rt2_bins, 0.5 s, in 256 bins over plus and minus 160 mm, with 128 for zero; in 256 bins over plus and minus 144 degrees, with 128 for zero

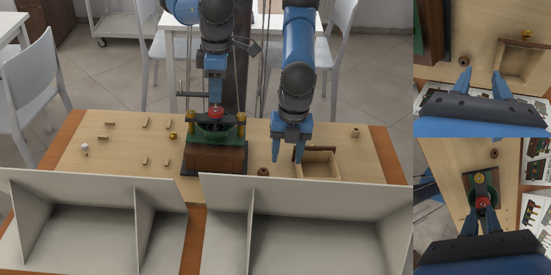R 523 -5 223, 0 0 -100, 100 1 0, 22. L 591 177 93, 0 0 -100, 0 100 0, 47. Base. Camera 1393 53 787, -78 -7 -63, -9 100 0

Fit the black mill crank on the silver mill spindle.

0 129 131 124 128 128 127 255 128 128 128 128 128 128 128 128 128 128
